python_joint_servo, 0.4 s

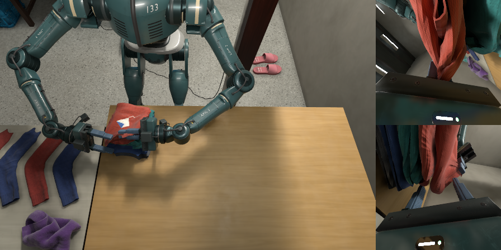R joints 61 45 -80 81 -12 45 -36, 530 -73 96, 15 98 -9, -35 14 92, 69. L joints 60 36 -73 86 -27 40 -49, 505 -20 141, 4 -100 -8, 76 8 -64, 6. Torso joints 330. Base. Camera 799 219 859, -43 -1 -90, -7 100 2
right.servo_j([1.065, 0.790, -1.404, 1.417, -0.207, 0.782, -0.637])
right.gripper.move(0.069)
left.servo_j([1.053, 0.627, -1.275, 1.506, -0.471, 0.702, -0.857])
left.gripper.move(0.006)
torso.move(0.330)
base.move(0.000, 0.000, 0.000)

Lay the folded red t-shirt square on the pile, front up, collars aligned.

right.servo_j([1.050, 0.816, -1.401, 1.469, -0.208, 0.758, -0.641])
left.gripper.move(0.007)
